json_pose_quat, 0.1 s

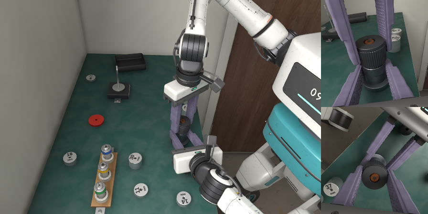R 397 -179 877, 0 0 -100, 94 34 0, 48. L 397 -181 830, -9 -93 -34, -100 10 0, 42. Base. Camera 657 290 1428, -27 -69 -67, -94 33 4
{"right": {"position": [0.397, -0.179, 0.877], "rotation": [0.001, 0.575, 0.818, 0.000], "gripper": 0.048}, "left": {"position": [0.397, -0.181, 0.830], "rotation": [0.424, 0.551, -0.607, 0.385], "gripper": 0.042}, "base": [0.000, 0.000, 0.000]}

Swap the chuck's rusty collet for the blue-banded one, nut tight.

{"right": {"rotation": [0.001, 0.364, 0.931, 0.000], "gripper": 0.038}, "left": {"position": [0.397, -0.180, 0.829], "rotation": [0.424, 0.551, -0.608, 0.384], "gripper": 0.032}}
